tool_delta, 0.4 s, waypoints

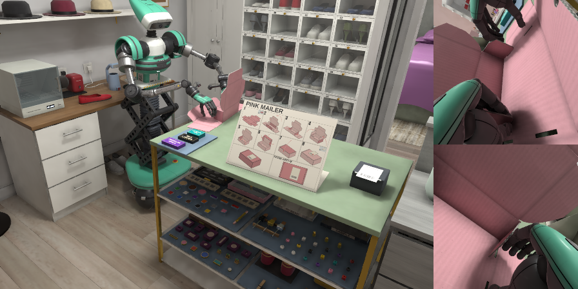R -27 704 1847, 21 97 -12, 86 -24 -45, 55, tips 15 12 124, 21 82 125, 4 82 125, -12 82 121, -28 84 110. L 95 728 2011, 35 90 -26, 16 21 96, 0, tips 10 -40 122, 17 -52 124, 4 -52 125, -13 -52 122, -29 -54 110. Base. Camera 1594, 1 44 90, 100 -3 0

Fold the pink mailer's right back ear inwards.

R539518518492499505499t500500500i500499500m500501500r500500500l500500500 L507505512499502499500t509470485i503516493m501508496r501506498l502503499 B500500500
